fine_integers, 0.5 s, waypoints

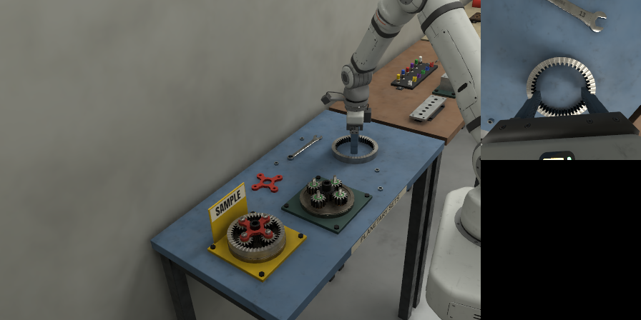R 455 -358 34, -1 1 -100, 22 -98 -1, 80. Base. Camera 143 881 814, 42 -73 -54, -89 -44 -11
45483,-35774,3414,-31164,-3489,75,7964,0,0,0

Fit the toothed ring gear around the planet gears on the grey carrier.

45572,-35733,2014,-31179,-3485,55,9664,-1,0,-3
